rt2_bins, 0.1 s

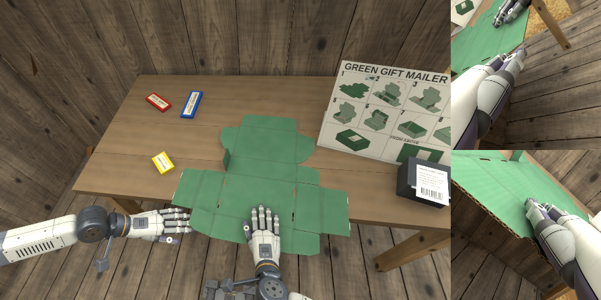R 480 -135 752, 38 5 -93, 92 12 38, 30, tips 56 104 74, 27 143 97, 4 153 102, -18 145 98, -40 124 84. L 437 159 792, 5 -13 -99, -37 92 -14, 27, tips 56 -104 74, 27 -143 98, 4 -150 106, -18 -145 98, -40 -123 85. Base. Camera 257 -142 1533, 58 18 -80, 16 -98 -10

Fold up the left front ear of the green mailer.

0 128 128 128 128 128 128 217 128 128 128 128 128 128 128 128 128 128 129 127 128 128 128 127 120 137 128 128 128 180 128 128 128 128 128 128 128 128 128 128 128 128 128 128 128 128 128 128
